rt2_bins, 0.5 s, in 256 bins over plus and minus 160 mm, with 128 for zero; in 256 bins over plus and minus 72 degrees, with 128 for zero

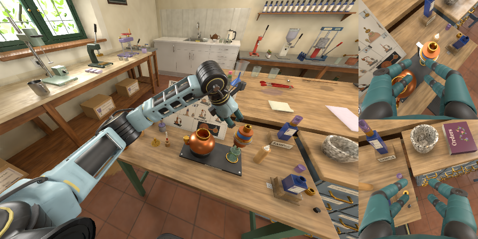R 449 -538 228, 54 -19 -82, -34 -94 0, 39, tips 19 -28 131, 19 28 131, -19 28 131, -19 -28 131. L 526 -70 283, 36 -43 -82, -77 -64 0, 25, tips 19 21 131, 19 -20 131, -19 -20 131, -19 20 131. Base. Head 16 41. Camera 134 21 588, 72 21 -66, 27 -96 0

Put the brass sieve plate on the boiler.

0 128 128 128 128 128 128 165 128 128 128 128 128 128 128 128 128 128 128 128 109 220 114 130 130 137 195 128 128 128 128 128 128 128 128 128 128 128 128 128 128 128 128 128
